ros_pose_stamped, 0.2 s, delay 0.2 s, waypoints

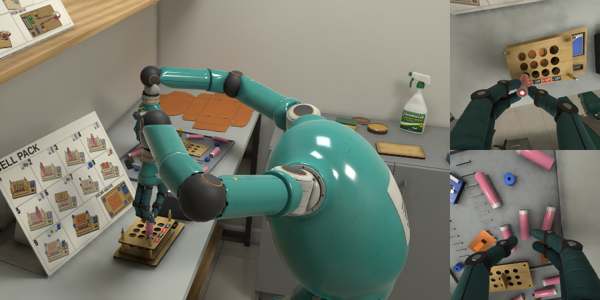R 608 -272 70, 2 1 -100, 96 -29 2, 22, tips 0 -20 146, 12 19 147, -12 19 146. L 415 279 129, 2 7 -100, -33 -94 -7, 8, tips 0 12 145, 12 -14 146, -12 -13 146. Base. Camera 28 1426 858, 17 -90 -41, -98 -21 6
right_pose: {position: {x: 0.6082, y: -0.2716, z: 0.0698}, orientation: {x: 0.802, y: 0.597, z: 0.010, w: 0.004}}
right_gripper: {position: 0.0223}
right_thumb: {thumb_x: 0.0000, thumb_y: -0.0203, thumb_z: 0.1456}
right_index: {index_x: 0.0115, index_y: 0.0188, index_z: 0.1467}
right_middle: {middle_x: -0.0115, middle_y: 0.0193, middle_z: 0.1463}
left_pose: {position: {x: 0.4153, y: 0.2786, z: 0.1293}, orientation: {x: -0.985, y: 0.168, z: -0.005, w: 0.037}}
left_gripper: {position: 0.0081}
left_thumb: {thumb_x: 0.0000, thumb_y: 0.0118, thumb_z: 0.1451}
left_index: {index_x: 0.0115, index_y: -0.0143, index_z: 0.1464}
left_middle: {middle_x: -0.0115, middle_y: -0.0126, middle_z: 0.1463}
base: {forward: 0.0000, left: 0.0000, turn_left: 0.000}

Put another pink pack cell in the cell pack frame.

right_pose: {position: {x: 0.6079, y: -0.2697, z: 0.0418}, orientation: {x: 0.802, y: 0.597, z: 0.010, w: 0.004}}
right_gripper: {position: 0.0224}
right_thumb: {thumb_x: 0.0000, thumb_y: -0.0206, thumb_z: 0.1464}
right_index: {index_x: 0.0115, index_y: 0.0190, index_z: 0.1467}
right_middle: {middle_x: -0.0115, middle_y: 0.0188, middle_z: 0.1471}
left_pose: {position: {x: 0.4158, y: 0.2769, z: 0.1215}, orientation: {x: -0.985, y: 0.169, z: 0.008, w: 0.035}}
left_gripper: {position: 0.0000}
left_thumb: {thumb_x: 0.0000, thumb_y: 0.0024, thumb_z: 0.1411}
left_index: {index_x: 0.0115, index_y: -0.0054, index_z: 0.1434}
left_middle: {middle_x: -0.0115, middle_y: -0.0063, middle_z: 0.1440}
base: {forward: 0.0001, left: 0.0002, turn_left: 0.000}
